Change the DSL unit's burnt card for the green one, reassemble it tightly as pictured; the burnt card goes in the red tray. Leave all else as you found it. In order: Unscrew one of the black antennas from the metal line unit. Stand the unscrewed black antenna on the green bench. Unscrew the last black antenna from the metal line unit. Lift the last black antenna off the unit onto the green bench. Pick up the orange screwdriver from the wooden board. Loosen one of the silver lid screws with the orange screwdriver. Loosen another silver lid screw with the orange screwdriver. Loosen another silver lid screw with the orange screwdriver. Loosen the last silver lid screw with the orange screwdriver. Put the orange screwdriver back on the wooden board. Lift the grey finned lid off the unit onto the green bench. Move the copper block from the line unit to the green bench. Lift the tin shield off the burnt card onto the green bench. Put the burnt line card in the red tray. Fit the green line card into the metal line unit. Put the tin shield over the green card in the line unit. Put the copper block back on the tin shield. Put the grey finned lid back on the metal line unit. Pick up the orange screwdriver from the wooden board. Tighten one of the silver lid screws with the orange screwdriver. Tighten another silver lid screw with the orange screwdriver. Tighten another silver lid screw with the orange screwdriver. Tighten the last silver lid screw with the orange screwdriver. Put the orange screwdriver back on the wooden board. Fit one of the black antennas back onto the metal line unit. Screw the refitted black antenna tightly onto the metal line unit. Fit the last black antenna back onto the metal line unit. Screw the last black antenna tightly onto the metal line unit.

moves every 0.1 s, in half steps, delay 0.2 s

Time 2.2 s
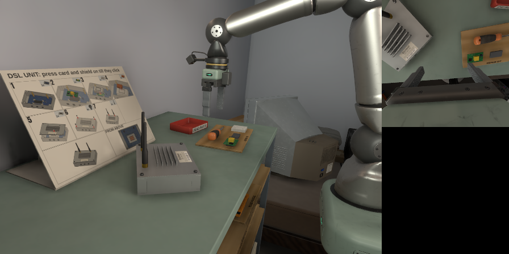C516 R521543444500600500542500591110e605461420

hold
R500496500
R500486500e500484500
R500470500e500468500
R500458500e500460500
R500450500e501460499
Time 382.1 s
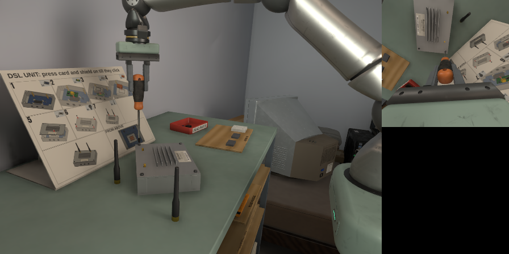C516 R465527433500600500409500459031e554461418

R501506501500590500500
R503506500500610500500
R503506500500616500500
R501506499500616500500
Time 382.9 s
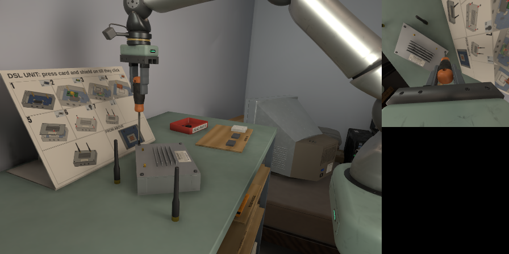C516 R466528433500600500430500572031e553457411

R500506497500616500500
R497506497499616499500
R497506497499616499500
R497506497500614500500
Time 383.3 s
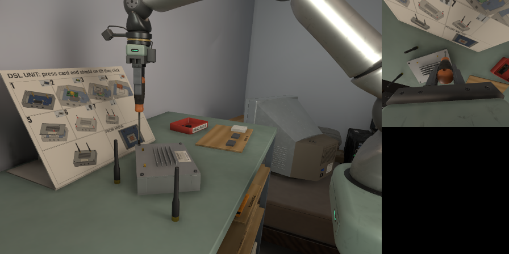C516 R466529432500600500511500599031e551456405

R497506497500614500500e494500484
R497506500500616500500
R497506500500616500500
R497506500500616500500
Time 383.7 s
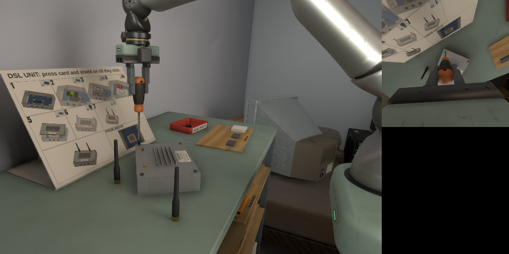C516 R465529432500600500583500556031e549456401

R497506500500616500500
R497506500500616500500
R497506500500614500500
R499504501500614500500
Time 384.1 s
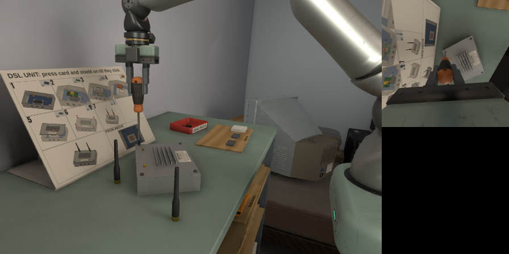C516 R465529432500600500596500472031e547457397

R499500501500602500500
R497492500500534500500
R499484499500458500500
R501486499501410501500
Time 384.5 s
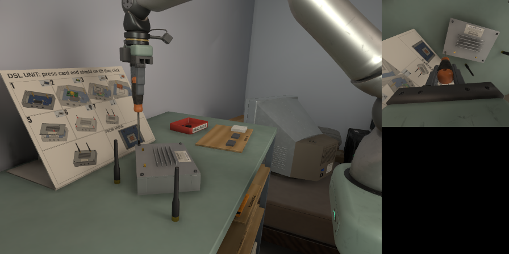C516 R464529432500600500544500410031e545458393

R503496497500390500500
R503500497500384500500
R503500500500384500500
R503498500500384500500
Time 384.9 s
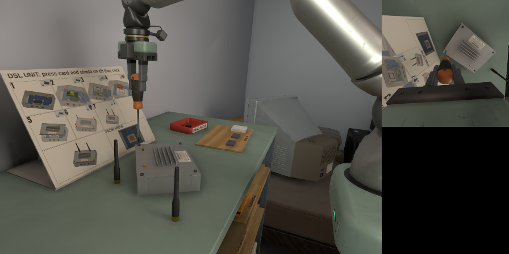C516 R464526432500600500585500447031e547457395

R501500501500384500500
R503500500500382500500
R503500500500382500500
R501500501500382500500
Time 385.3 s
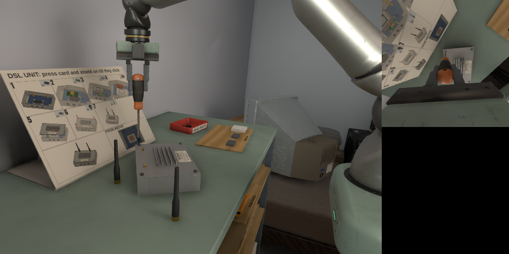C516 R465527432500600500594500533031e549456399

R501500501499384499500
R501500501500384500500
R500500503500382500500
R501500504500382500500
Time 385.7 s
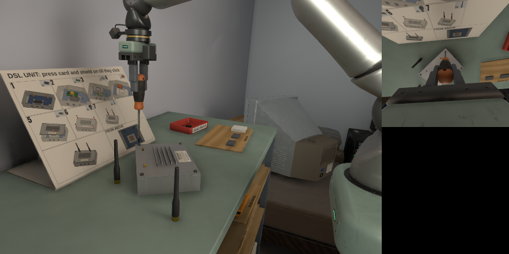C516 R465527432500600500533500594031e551456404

R500502503500382500500
R499500501500382500500
R497500503500384500500
R498500504501384501500e507510529
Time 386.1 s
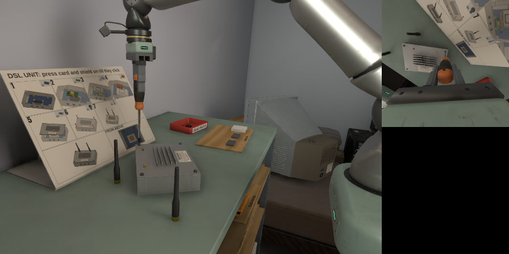C516 R466527433500600500446500584031e552457409

R499500501501382501500
R499500499500382500500
R496500498500390500500
R499500501500432500500
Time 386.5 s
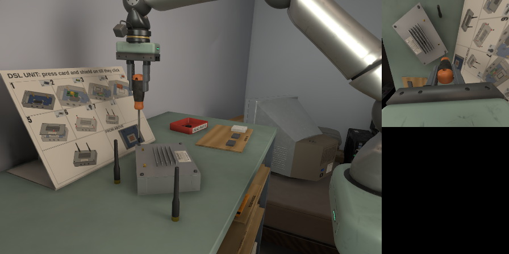C516 R465527433500600501401500511031e553459415

hold
hold
R500500500500500500500
hold
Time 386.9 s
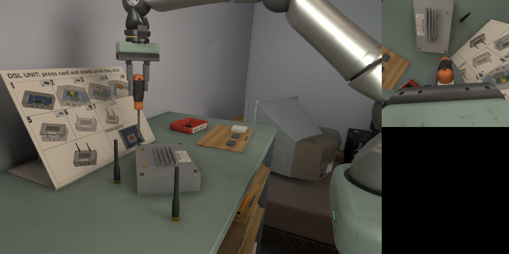C516 R465527433500600500409500459031e554461417

R500502500
R501510499
R501516499500508500500
R500512500500548500500
R501506501500590500500
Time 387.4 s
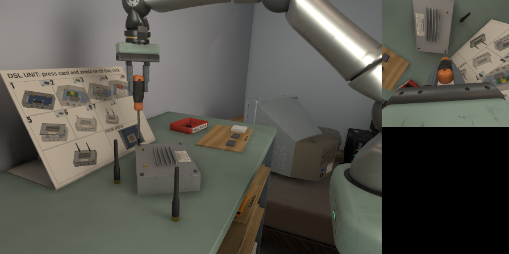C516 R465528433500600500409500459031e554461417

R501506501500610500500
R501506499500616500500
R501506499500616500500
R500506497501616499500
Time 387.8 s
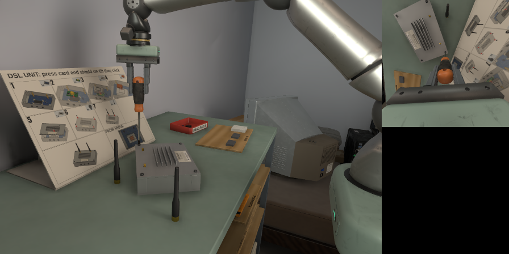C516 R465529433500600500401500515031e553459414

R500506497500616500500
R500506497500614500500
R500506497500614500500
R499506496500616500500
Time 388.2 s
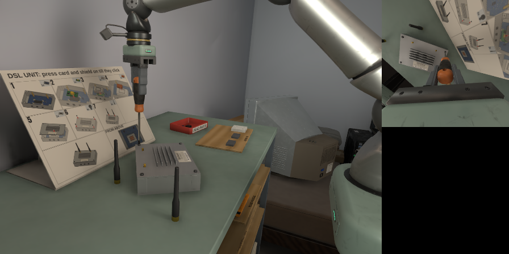C516 R465529433500600500439500579031e552457409

R499506499500616500500
R497506497500616500500
R497506497500616500500
R497506497500614500500
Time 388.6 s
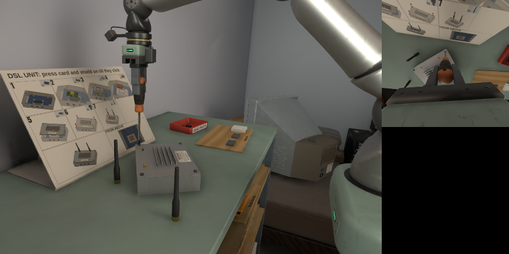C516 R466529432500600500532500595031e550456404

R497506500500614500500
R497506500500616500500
R497506500500616500500
R497506500500616500500
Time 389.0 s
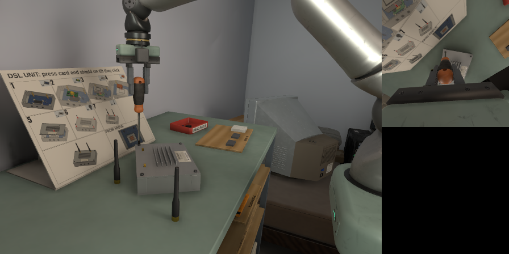C516 R465529432500600500593500537031e548457399

R497506500500616500500
R497506500500614500500
R497504500500614500500
R497500500500602500500e492502488
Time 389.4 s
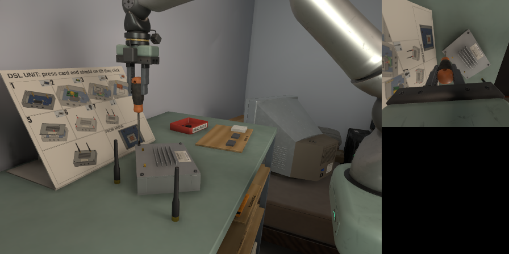C516 R465529432500600500588500452031e546457395

R497492500500534500500
R499484499500458500500
R501486499500410500500
R503496497500390500500
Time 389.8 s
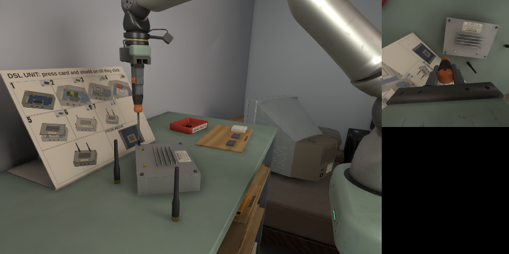C516 R464528432500600500545500411031e545458392

R501500499500384500500
R503500500500384500500
R503500500500384500500
R503500500500382500500
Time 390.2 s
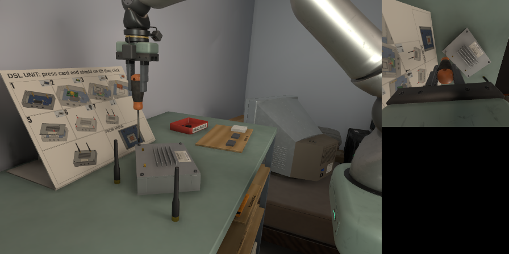C516 R465527432500600500595500467031e547457396

R503500500500382500500
R501500501500384500500
R501500501500384500500
R501500501500382500500
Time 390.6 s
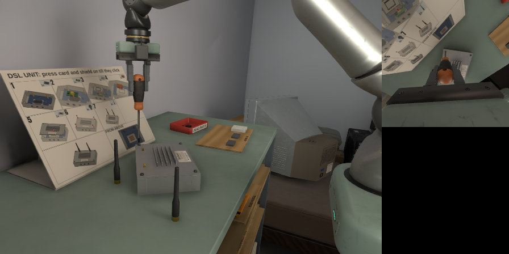C516 R465527432500600500585500553031e549456400

R501500501500382500500
R501500501500382500500
R500500503500382500500
R500500503500384500500
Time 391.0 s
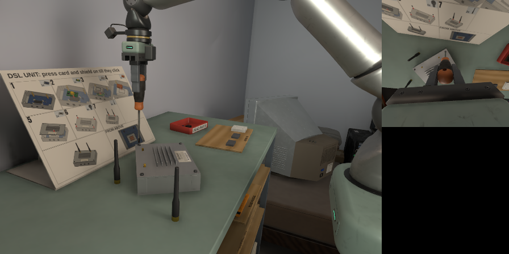C516 R465527432500600500511500599031e551456405

R500500503500384500500
R500500503500382500500
R497500503500382500500
R496500501501382501500
